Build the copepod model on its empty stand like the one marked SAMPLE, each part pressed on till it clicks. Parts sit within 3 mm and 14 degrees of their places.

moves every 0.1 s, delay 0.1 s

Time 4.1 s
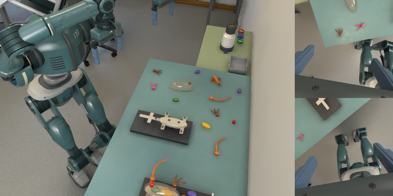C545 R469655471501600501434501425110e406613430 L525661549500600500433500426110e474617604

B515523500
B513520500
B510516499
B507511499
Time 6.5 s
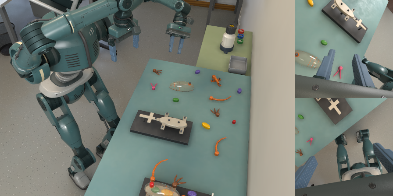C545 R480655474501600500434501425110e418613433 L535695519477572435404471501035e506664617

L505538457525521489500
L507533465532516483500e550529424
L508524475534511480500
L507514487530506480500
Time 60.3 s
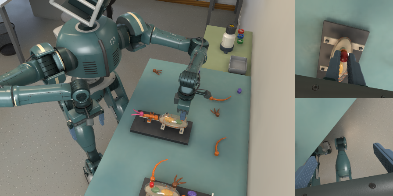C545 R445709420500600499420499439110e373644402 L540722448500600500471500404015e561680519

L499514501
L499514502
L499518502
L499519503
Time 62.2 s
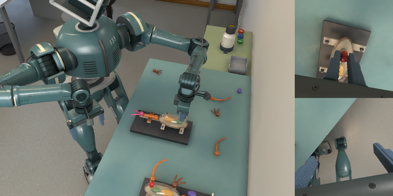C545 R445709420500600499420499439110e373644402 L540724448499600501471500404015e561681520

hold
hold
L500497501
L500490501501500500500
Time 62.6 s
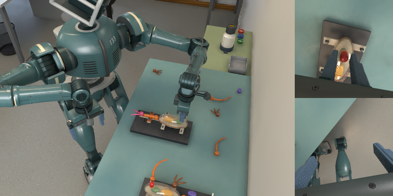C545 R445709420500600500420499439110e373644402 L540724448499600501471500404024e561680520

L504482504
L514479512500501500500
L527481522500501500524
L539490532500501500500
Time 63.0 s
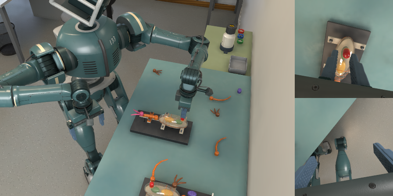C545 R445709420500600500420499439110e373644402 L544717452499600501470501405024e563677524

L545500537500502500500
L547507540
L547510539500501500500
L548512539500501500500e499496539
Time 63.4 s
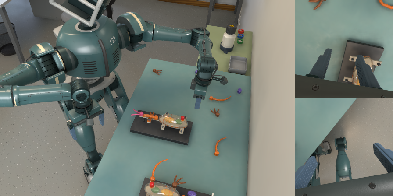C545 R445709420500600500420499439110e373644402 L563717467499600501468501405048e565677543

L547513538500502499500
L547514539
L546516539500501500500
L546517538500501500500
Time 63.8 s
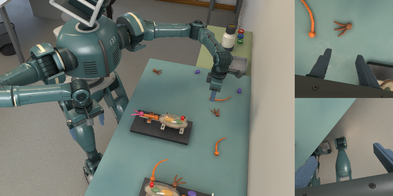C545 R445709420500600500420499439110e373645402 L583723483500600501466501406048e563677556

L546517537500502499500
L545518537
L546519538500501499500
L545520536499501500500
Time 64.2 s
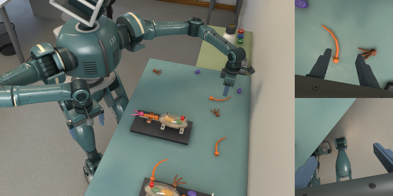C545 R445709420500600499420499439110e373645402 L603730499500600501464501407048e562678562

L543520535500502500500
L538520531500502499500
L532518525e502503491
L521516516e502502491
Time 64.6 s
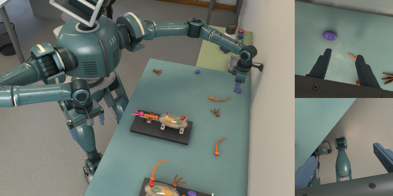C545 R445709420500600499420499439110e373644402 L622740514499600501462501407048e562679560

L513513510e501503493
Le501501497
L501502501
hold
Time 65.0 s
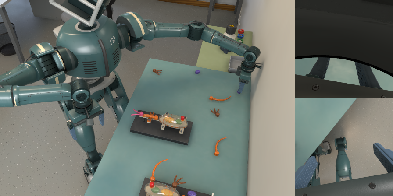C545 R445709420500600500420499439110e373645402 L625743517500600501462501408048e563680558

hold
L500508500499500500500
L499515501499500500492
L499514501
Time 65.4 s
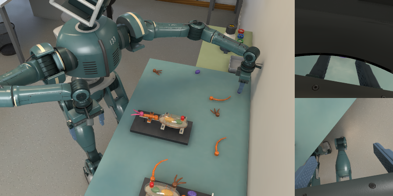C545 R445709420500600499420499439110e373644402 L625745517500600500462500408046e562681558

L499509500
hold
L500501500
L500500500500500500480
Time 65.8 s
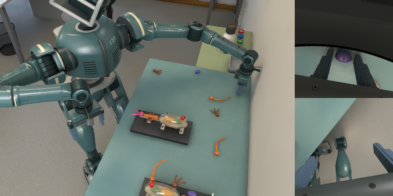C545 R445709420500600499420499439110e373644402 L625749517500600500462500408040e562682558

hold
hold
hold
hold
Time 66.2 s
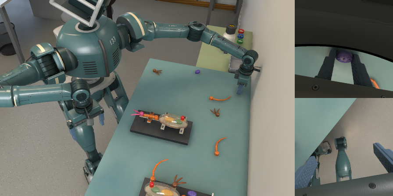C545 R445709420500600499420499439110e373644402 L625749517500600500462500408031e562682558

hold
L499492500
L496484498500501500500
L484479493500506500500
L470479486500511500500
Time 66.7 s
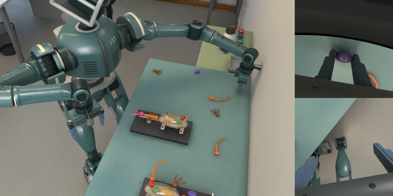C545 R445709420500600499420499439110e373644402 L622743516500600500459500409031e562680561

L457481481500515500500
L448483476500519500500
L443485474500521501500
L443486474500521501500
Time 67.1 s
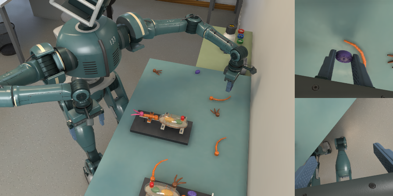C545 R445709420500600500420499439110e373644402 L602736507501600500437500422031e559677570

L442487474500521501500
L442488473500521501500
L443489473500520501500
L443489473500521501500e505500488
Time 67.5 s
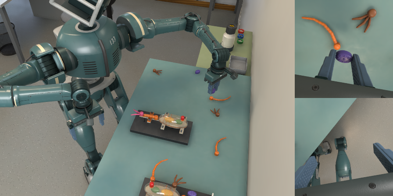C545 R445709420500600500420499439110e373644402 L577730496501600500417500445031e559676570

L442490473500521501500e507500481
L442491473500521501500e508503476
L442492473501521501500e509506467
L442493473500521500500e509505463
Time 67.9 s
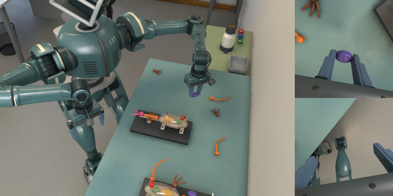C545 R445709420500600499420499439110e373644402 L553726485500600500404500472031e562677560

L441494472500522500500
L442495473500522501500
L443495473500521501500
L443496474500521500500
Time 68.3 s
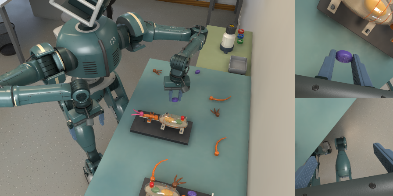C545 R445709420500600499420499439110e373644402 L528724474500600500400500504031e564680539

L448500476500519500500
L455505479500516500500
L470511486500511501500
L483515492500506501500
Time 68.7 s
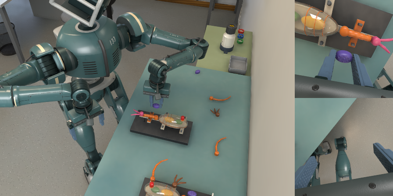C545 R445709420500600499420499439110e373644402 L509725466500600500404500527031e561683519

L494511497
hold
hold
hold
L500502499500501500500
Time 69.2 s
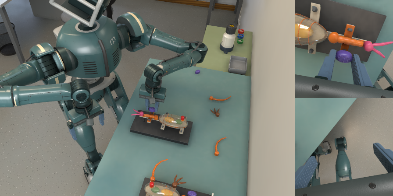C545 R445709420500600499420499439110e373644402 L507728465499600500404500529031e560685518

L500504498
L500505498
L500504499
L499504500
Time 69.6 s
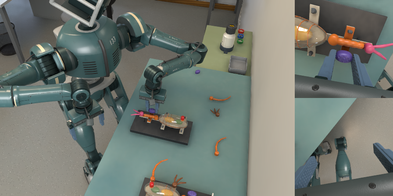C545 R445709420500600499420499439110e373644402 L507730464500600500404500530031e560686517

L499504500
L500503500
hold
hold
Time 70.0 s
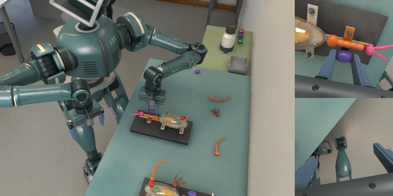C545 R445709420500600499420499439110e373644402 L507731464499600500405499530031e560686518

hold
L500504501
L500509501500500499500
L500512502
L499514502
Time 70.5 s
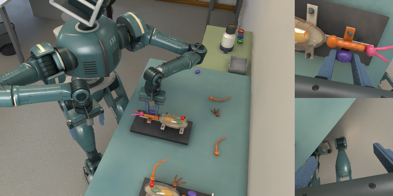C545 R445709420500600499420499439110e373644402 L507732464501600499405501530031e560687518

L499515503
hold
L500514503
hold
L500513503
L499509502503500501500e500499499
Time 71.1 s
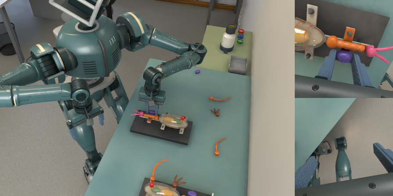C545 R445709420500600499420499439110e373645402 L507732464501600498405501530031e560687518

L499504502503499502500e500498499
L499501501
L499498501502500501500
hold
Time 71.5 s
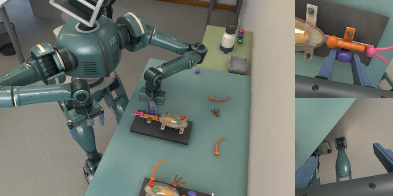C545 R445709420500600500420499439110e373645402 L507732464499600500404499529031e560686517

hold
L500500500500500500500
hold
hold
hold
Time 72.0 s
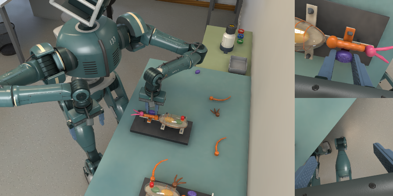C545 R445709420500600499420499439110e373644402 L507732464500600501405499530031e560686517

L500500500500500500510
L500500500500500500509
hold
hold
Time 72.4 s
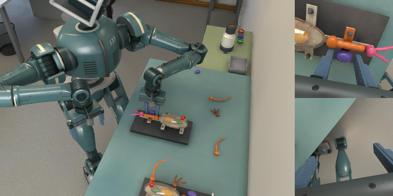C545 R445709420500600499420499439110e373644402 L507732464500600500405500530040e560686517

L500499500
L499493501501500501500
L500486502501499501500
L506481509500497500500
L514479520500495500508
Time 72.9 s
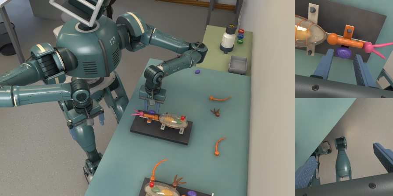C545 R445709420500600500420499439110e373644402 L508727466499600501404499528040e561684518

L524486534500491500500
L533496545500487500500
L537503551500486500500
L539505551500486500500
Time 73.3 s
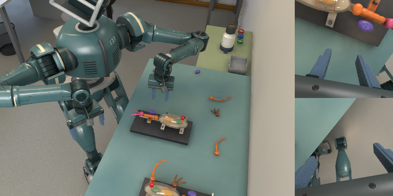C545 R445709420500600500420499439110e373644402 L521724483499600500401499512048e564680544

L540506549500486500500
L542506549501485500500
L540507550501486500500
L536509551500486499500
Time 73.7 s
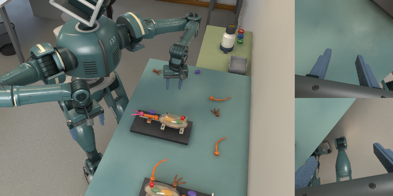C545 R445709420500600500420500439110e373644402 L538727503498600500400498491048e556674577

L534510554500486499500
L534511554500486500500e457477549
L535512552500486500500e459481539
L536514551500486499500e463483530
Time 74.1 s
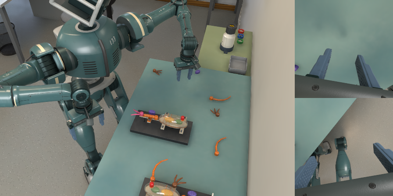C545 R445709420500600500420499439110e373645402 L553731526498600500404498471048e539664599

L536515551500486499500e470485520
L536515549500486500500e477491515
L534515546500487500500
L529514540501489499500
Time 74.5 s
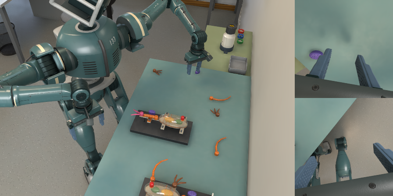C545 R445709420500600499420499439110e373644402 L568738547499600499412498453048e528659606

L521514530501492499500
L514513519500495499500
L508509510500497500500
hold
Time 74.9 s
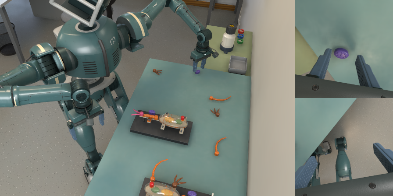C545 R445709420500600500420499439110e373644402 L575743556499600500416499445048e527658606

hold
hold
hold
hold
L499508501500500499500
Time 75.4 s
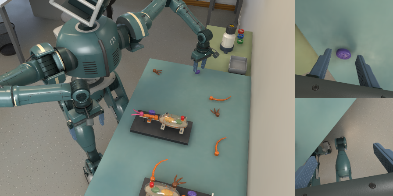C545 R445709420500600499420499439110e373644402 L575743556499600500417499445048e528658606

L498515501500501499492
L499514501
L500509500
hold
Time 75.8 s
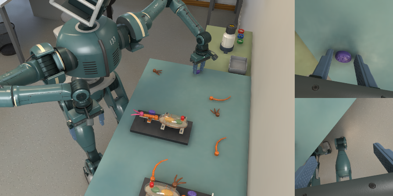C545 R445709420500600499420499439110e373644402 L575748556500600500416500446040e529659605

hold
hold
L500500500500500500480
hold
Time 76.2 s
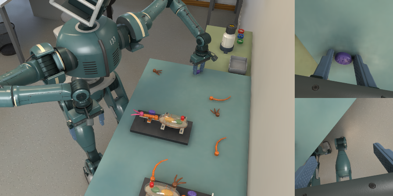C545 R445709420500600499420499439110e373644402 L575748556500600500416500446037e529659605

hold
hold
hold
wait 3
L499492499
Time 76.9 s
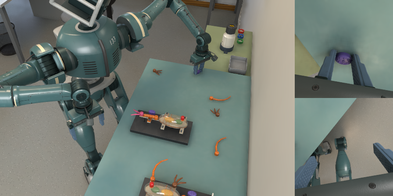C545 R445709420500600499420499439110e373644402 L575748556500600500416500446031e529659605

L497484496500501500500
L490479485500504500500
L482479474500507500500e499503501
L474480462500509500500
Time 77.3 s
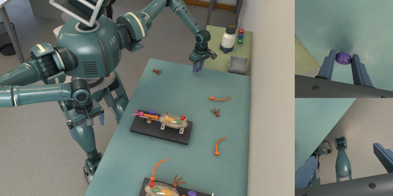C545 R445709420500600499420499439110e373644402 L571741550500600500413500450031e528658606

L469482454500511500500
L466484450500512500500
L467485450500512500500
L467485450500512501500
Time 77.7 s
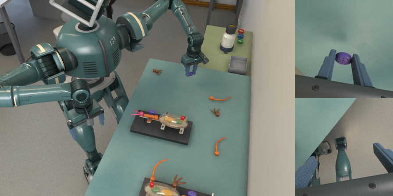C545 R445709420500600499420499439110e373644402 L557733530501600500406501465031e536662601

L466485450500512501500
L466486449500513500500
L468488449500512500500
L466489448500512500500
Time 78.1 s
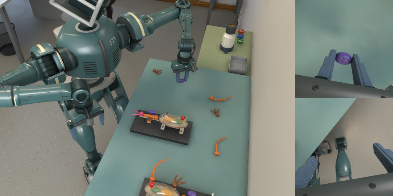C545 R445709420500600499420499439110e373644402 L542727509501600500402501483031e552671584

L465489449500513501500e534521432
L464489448500513500500e528516425
L465490448500513500500e519512420
L464492447500513500500e510511418
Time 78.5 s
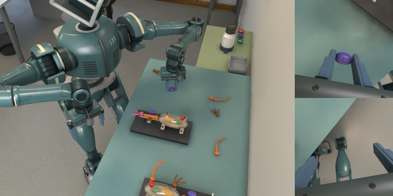C545 R445709420500600499420499439110e373644402 L525722485501600500400501503031e564679552

L465493448499513501500e500507422
L464495447499513500500e494503425
L465499448499512500500e489492432
L469506454500511500500e485492442
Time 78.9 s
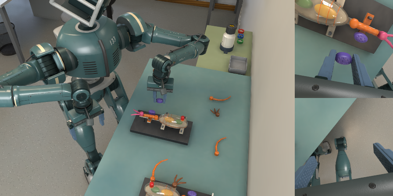C545 R445709420500600499420499439110e373645402 L510721463501600500402501521031e562679520

L475513463500509501500e485501458
L483517475499506501500e489508475
L490517485499504500500e493507486
L496511494
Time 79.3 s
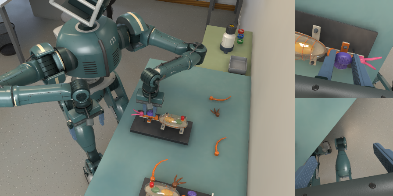C545 R445709420500600499420499439110e373645402 L504727454501600500404501529031e556681507

hold
hold
hold
L500502499500500501500
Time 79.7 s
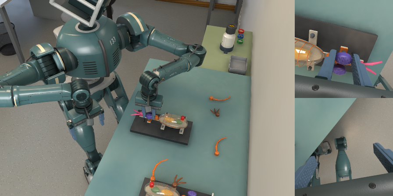C545 R445709420500600499420499439110e373645402 L503728453501600500404501529031e556681507

L500504499499499502500
L500505499
L501505499500500500500
L500505499
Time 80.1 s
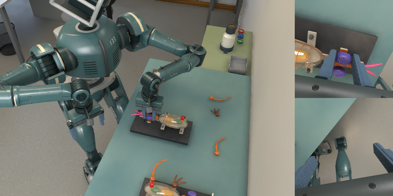C545 R445709420500600499420499439110e373645402 L504730453499600499404499529031e556682507

L500505500
L500508501
L500511502
L500512502
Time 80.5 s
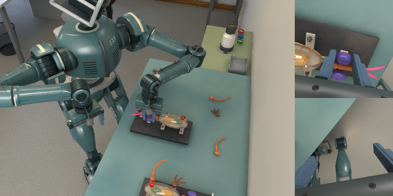C545 R445709420500600499420499439110e373645402 L503732453499600499404500529031e556683507

L500515503
L500516503
hold
hold
L500510503503500501500
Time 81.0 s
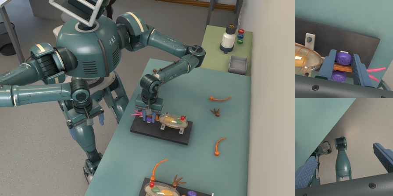C545 R445709420500600499420499439110e373645402 L503732453500600498404500529031e556684508

L500505502
L500501501
L500498501502500500500
hold
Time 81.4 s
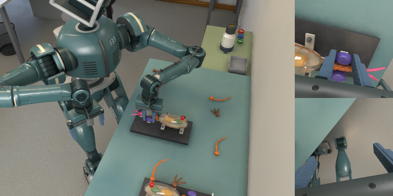C545 R445709420500600500420499439110e373645402 L503732453499600500404499529031e556684507

hold
hold
L500500500500500500500
hold
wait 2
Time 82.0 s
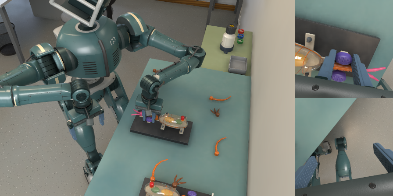C545 R445709420500600499420499439110e373645402 L503732453500600500404500529031e556684507

L500500500500500500510
L500500500500500500509
hold
hold
L500497500
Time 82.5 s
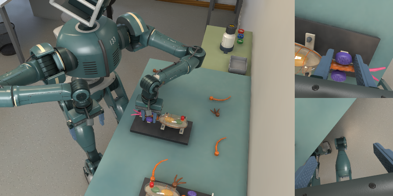C545 R445709420500600499420499439110e373645402 L503732453500600500404500529040e556684507

L500489501501500501500
L503480503501502501500
L510473507500506500500
L521472514500512500494
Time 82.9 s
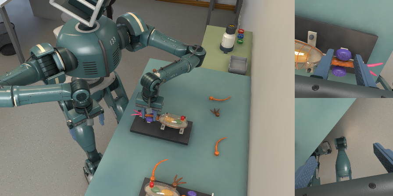C545 R445709420500600500420499439110e373645402 L504726454499600501405499531040e557680508

L537477523500520500500
L549485530500527500500
L554493535500530500500
L554501534500531500500
